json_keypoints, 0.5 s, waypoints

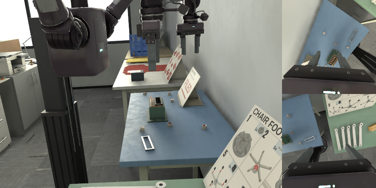R 391 -329 1182, 0 0 -100, 0 -100 0, 110. L 514 70 1154, 0 0 -100, -85 -52 0, 57. Base. Camera 464 -1046 1313, -16 94 -30, 99 14 -6
{"right": {"points": [391.6, -329.3, 1301.8, 391.5, -264.2, 1181.8, 391.5, -394.2, 1181.7]}, "left": {"points": [513.7, 70.1, 1273.6, 480.6, 49.8, 1153.7, 546.6, 90.3, 1153.6]}, "base": [0.0, 0.0, 0.000]}

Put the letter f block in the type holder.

{"right": {"points": [392.4, -330.2, 1301.1, 392.1, -265.0, 1181.2, 392.0, -395.0, 1181.0]}, "left": {"points": [537.8, 66.1, 1169.7, 510.9, 74.9, 1049.7, 565.1, 57.5, 1049.7]}, "base": [0.0, -0.1, 0.000]}
